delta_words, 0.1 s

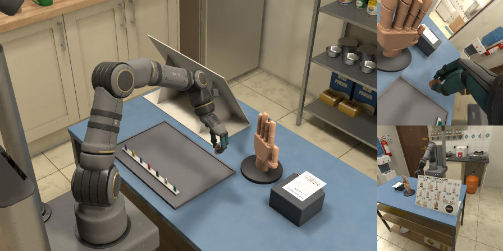R 85 968 1196, -1 100 0, 60 1 -80, 10, tips 13 28 104, 21 51 105, 6 52 105. Base. Camera 1111, 0 59 80, 100 0 0

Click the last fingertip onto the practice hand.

R right 27 up 36 away 7 ccw 13 tipright 1 close 10t502521492i498488496m499490495 B500500500
